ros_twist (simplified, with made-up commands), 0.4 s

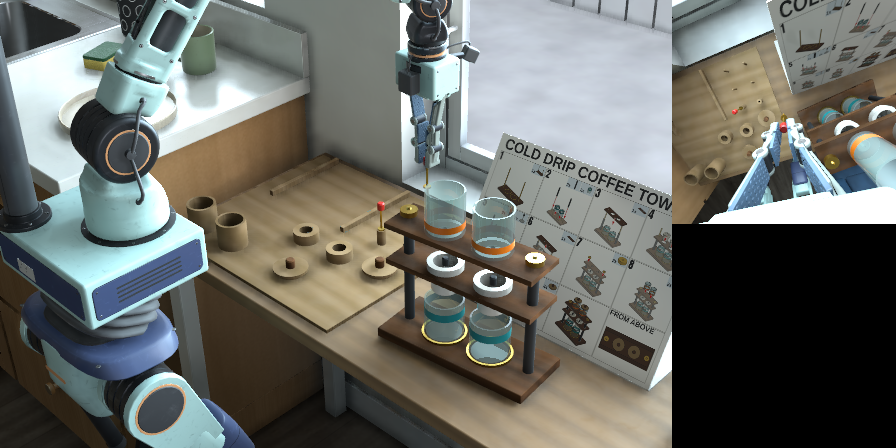R 511 -197 1016, 1 0 -100, -8 -100 -1, 12. Base. Camera -690 -1292 1881, 57 63 -53, 73 -69 -4

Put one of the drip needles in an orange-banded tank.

twist: {linear: {x: -0.062, y: -0.144, z: 0.185}, angular: {x: 0.00, y: -0.02, z: 0.05}}
gripper: {position: 0.000}
cmd_vel: {linear: {x: 0.000, y: 0.000}, angular: {z: 0.000}}
